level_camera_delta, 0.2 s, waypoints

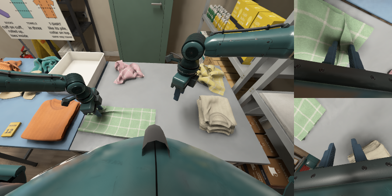R 137 387 333, 0 100 -1, 61 1 79, 40. L -238 508 324, 9 99 8, -9 -7 99, 28. Base. Head 3 51. Camera 1349, 0 78 63, 100 0 0

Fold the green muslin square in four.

R499501501500499500500 L500501503500499500489 B500500500
